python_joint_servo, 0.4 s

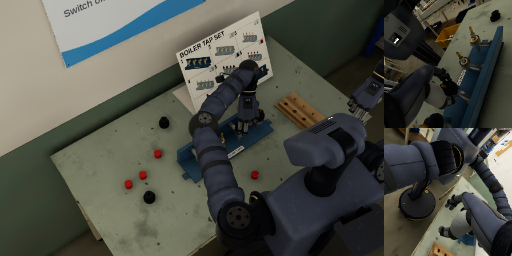R joints 150 96 -111 125 -32 109 124, 230 -331 1092, 0 0 -100, -34 94 0, 53, tips 15 13 124, 24 81 125, 6 81 125, -10 40 66, -22 39 60. L joints 90 -8 -95 53 116 -116 -139, 474 -42 908, 0 0 -100, 91 -42 0, 36, tips 15 -21 124, 24 -72 125, 6 -72 126, -10 -43 56, -22 -42 51. Torso joints 622. Base. Camera -253 512 2139, 53 -25 -81, -43 -90 0
right.servo_j([2.621, 1.684, -1.929, 2.177, -0.559, 1.899, 2.163])
right.gripper.move(0.053)
right.move_thumb(0.015, 0.013, 0.124)
right.move_index(0.024, 0.081, 0.125)
right.move_middle(0.006, 0.081, 0.125)
right.move_ring(-0.010, 0.040, 0.066)
right.move_little(-0.022, 0.039, 0.060)
left.servo_j([1.576, -0.134, -1.655, 0.932, 2.027, -2.022, -2.433])
left.gripper.move(0.036)
left.move_thumb(0.015, -0.021, 0.124)
left.move_index(0.024, -0.072, 0.125)
left.move_middle(0.006, -0.072, 0.126)
left.move_ring(-0.010, -0.043, 0.056)
left.move_little(-0.022, -0.042, 0.051)
torso.move(0.622)
base.move(0.000, 0.000, 0.000)

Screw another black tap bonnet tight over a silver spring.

right.servo_j([2.620, 1.686, -1.930, 2.180, -0.562, 1.898, 2.162])
right.gripper.move(0.054)
right.move_little(-0.021, 0.039, 0.060)
left.servo_j([1.566, -0.088, -1.642, 0.949, 2.090, -1.951, -2.262])
left.gripper.move(0.046)
left.move_thumb(0.015, -0.014, 0.124)
left.move_index(0.024, -0.079, 0.125)
left.move_middle(0.006, -0.079, 0.126)
left.move_ring(-0.010, -0.043, 0.058)
left.move_little(-0.022, -0.042, 0.052)
torso.move(0.623)
